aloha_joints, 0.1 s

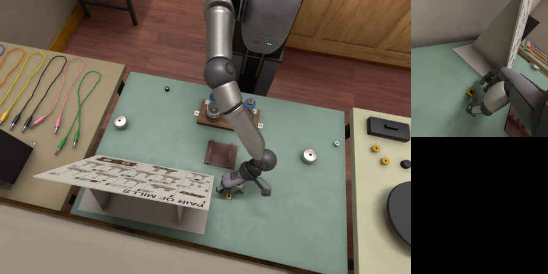R joints 89 -5 49 56 74 75 -24, 605 -3 24, 33 8 -94, 22 -97 0, 19, tips 13 17 91, 14 61 92, 5 36 62, -8 34 55. Torso joints 808. Base. Camera 792 -63 897, -40 -7 -91, -22 98 2
[1.554, -0.091, 0.854, 0.983, 1.293, 1.311, -0.424, 0.24, 0.013, 0.017, 0.091, 0.014, 0.061, 0.092, 0.005, 0.036, 0.062, -0.008, 0.034, 0.055, 0.808, 0.000, 0.000, 0.000]

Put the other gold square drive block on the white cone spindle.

[1.473, -0.140, 0.838, 0.842, 1.285, 1.286, -0.460, 0.24, 0.013, 0.017, 0.091, 0.014, 0.061, 0.092, 0.005, 0.037, 0.062, -0.008, 0.033, 0.055, 0.808, 0.000, 0.000, 0.000]
